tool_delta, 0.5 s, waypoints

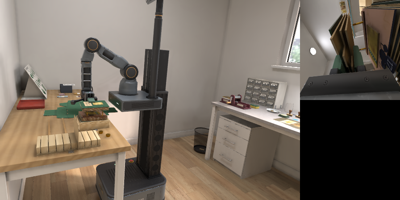R -335 330 1168, 45 8 -89, -4 100 7, 18. Base. Camera 460, 2 23 97, 100 -8 0

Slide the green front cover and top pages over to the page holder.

R505499498500500500497 B500500500
